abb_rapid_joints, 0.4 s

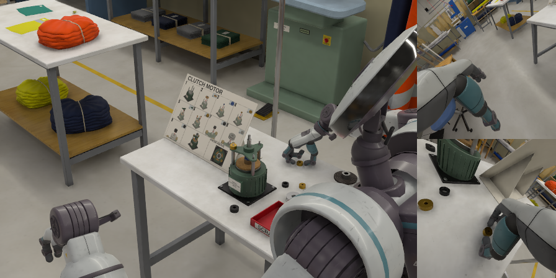R joints 81 61 -74 47 125 -50 -69, 762 -671 759, 0 0 -100, 82 57 0, 18, tips 24 31 133, 25 85 135, 9 54 92. L joints 40 39 11 120 41 -99 11, 634 436 1001, 0 0 -100, -100 0 0, 119, tips 21 13 152, 30 -130 154, 6 -130 154. Torso joints 469. Base. Camera -319 856 1924, 63 -60 -49, -69 -73 0
T_ROB_R: MoveAbsJ [81.4,60.6,-74.4,47.1,124.7,-50.4,-69.4], vmax, fine, tool0;
T_ROB_R: g_MoveTo 18.5;
T_ROB_R: Set_thumb [23.9,31.1,133.3];
T_ROB_R: Set_index [25.4,85.4,134.5];
T_ROB_R: Set_middle [8.6,54.4,92.4];
T_ROB_L: MoveAbsJ [39.6,39.0,11.3,120.5,40.9,-98.8,11.0], vmax, fine, tool0;
T_ROB_L: g_MoveTo 119.0;
T_ROB_L: Set_thumb [21.4,13.5,151.9];
T_ROB_L: Set_index [29.9,-129.6,153.6];
T_ROB_L: Set_middle [5.8,-130.1,154.5];
Set_torso [468.6];
Set_base [0.0,0.0,0.0];

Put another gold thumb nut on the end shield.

T_ROB_R: MoveAbsJ [81.3,60.4,-74.5,46.7,124.5,-50.5,-69.6], vmax, fine, tool0;
T_ROB_R: g_MoveTo 11.5;
T_ROB_R: Set_thumb [23.8,34.3,133.2];
T_ROB_R: Set_index [25.6,79.6,135.4];
T_ROB_R: Set_middle [8.6,53.8,92.2];
T_ROB_L: MoveAbsJ [39.7,39.0,11.2,120.5,40.8,-98.9,11.1], vmax, fine, tool0;
Set_base [0.2,0.1,0.0];
